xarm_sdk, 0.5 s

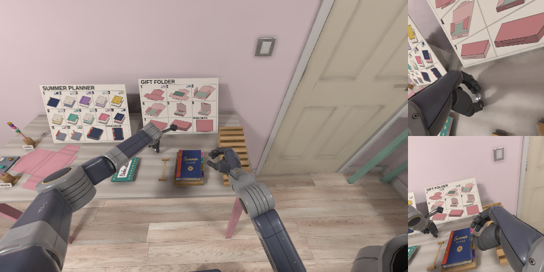R 482 -64 178, 49 62 -61, 85 -48 20, 13, tips 15 33 124, 24 61 126, 6 61 125, -10 40 66, -21 39 60. L 698 195 15, 0 0 -100, -89 -45 0, 25, tips 15 -27 124, 24 -67 125, 6 -66 125, -10 -40 66, -21 -40 59. Base. Camera 115 -6 665, 71 -6 -70, -8 -100 0
right.set_servo_cartesian([481.5, -63.6, 177.8, 162.1, -49.9, 74.4])
right.set_gripper_position(116)
right.move_thumb(14.6, 32.8, 124.2)
right.move_index(23.9, 61.1, 125.8)
right.move_middle(6.4, 60.7, 125.2)
right.move_ring(-10.0, 40.0, 65.9)
right.move_little(-21.0, 38.6, 59.7)
left.set_servo_cartesian([697.6, 195.3, 15.1, -179.9, -0.3, -63.2])
left.set_gripper_position(218)
left.move_thumb(14.9, -27.0, 124.4)
left.move_index(23.7, -66.7, 125.4)
left.move_middle(6.4, -66.4, 125.5)
left.move_ring(-9.9, -40.2, 66.3)
left.move_little(-21.0, -39.6, 58.9)
base.move(0.0, 0.0, 0.0)

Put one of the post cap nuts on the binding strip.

right.set_servo_cartesian([481.5, -63.5, 177.8, 162.1, -49.9, 74.4])
right.set_gripper_position(120)
right.move_thumb(14.6, 32.0, 124.5)
right.move_middle(6.3, 60.6, 125.5)
right.move_ring(-10.2, 39.9, 65.1)
right.move_little(-20.6, 38.6, 59.7)
left.set_servo_cartesian([697.6, 195.4, 15.1, -179.9, -0.3, -63.2])
left.set_gripper_position(83)
left.move_thumb(15.1, -32.6, 124.0)
left.move_index(23.7, -57.4, 125.5)
left.move_middle(6.3, -58.3, 125.5)
left.move_little(-21.4, -39.5, 58.6)
